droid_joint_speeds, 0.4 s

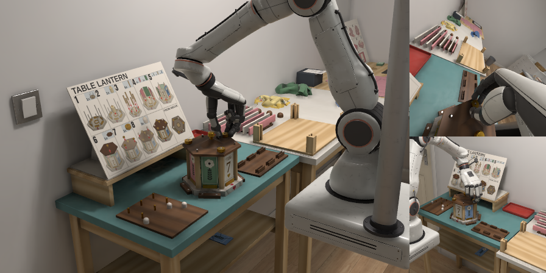R joints -8 19 105 -61 93 103, 545 -63 165, -1 0 -100, -33 -94 0, 19, tips 21 47 177, 34 88 178, 9 86 178, -14 57 94, -30 55 84. Torso joints 530. Base. Camera -338 1160 720, 58 -73 -35, -79 -61 -3

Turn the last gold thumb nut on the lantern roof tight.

[0.00, 0.01, -0.02, 0.00, 0.03, 0.01, 1.00, 0.007, 0.062, -0.026, -0.004, -0.024, -0.010, -0.002, -0.024, -0.014, 0.000, 0.000, -0.009, 0.000, 0.002, -0.008, 0.000, 0.000, 0.000, 0.000]
